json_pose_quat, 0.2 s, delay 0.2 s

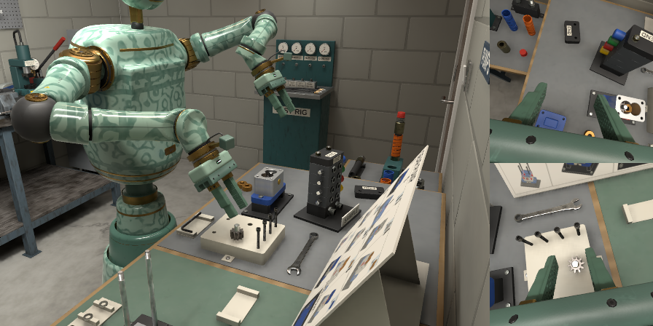R 555 -312 108, 58 0 -81, 0 -100 0, 39. L 517 98 236, 58 -1 -82, 0 -100 1, 67. Base. Camera 908 -999 506, -41 84 -35, 90 43 0
{"right": {"position": [0.555, -0.312, 0.108], "rotation": [0.001, 0.952, 0.001, 0.305], "gripper": 0.039}, "left": {"position": [0.517, 0.098, 0.236], "rotation": [0.004, 0.953, 0.000, 0.302], "gripper": 0.067}, "base": [0.000, 0.000, 0.000]}

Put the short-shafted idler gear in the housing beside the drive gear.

{"right": {"position": [0.556, -0.312, 0.088], "rotation": [-0.002, 0.952, 0.000, 0.307], "gripper": 0.023}, "left": {"position": [0.517, 0.099, 0.236]}, "base": [0.000, 0.000, 0.001]}
